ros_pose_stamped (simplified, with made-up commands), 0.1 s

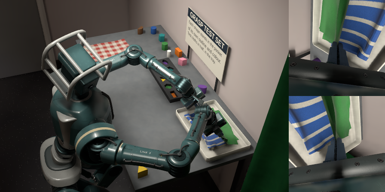R 629 -194 75, 53 -1 -85, 85 -2 53, 3. L 624 3 73, 53 0 -85, -85 -1 -53, 3. Base. Camera -75 -1080 1247, 26 71 -66, 94 -34 0
right_pose: {position: {x: 0.6288, y: -0.1943, z: 0.0748}, orientation: {x: 0.685, y: 0.673, z: 0.195, w: 0.197}}
right_gripper: {position: 0.0028}
left_pose: {position: {x: 0.6245, y: 0.0028, z: 0.0734}, orientation: {x: -0.684, y: 0.675, z: -0.197, w: 0.196}}
left_gripper: {position: 0.0026}
base: {forward: 0.0000, left: 0.0000, turn_left: 0.000}

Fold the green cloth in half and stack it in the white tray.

right_pose: {position: {x: 0.6165, y: -0.1944, z: 0.0630}, orientation: {x: 0.688, y: 0.677, z: 0.182, w: 0.186}}
right_gripper: {position: 0.0050}
left_pose: {position: {x: 0.6122, y: 0.0026, z: 0.0626}, orientation: {x: -0.687, y: 0.678, z: -0.185, w: 0.183}}
left_gripper: {position: 0.0054}
base: {forward: 0.0000, left: 0.0001, turn_left: 0.000}
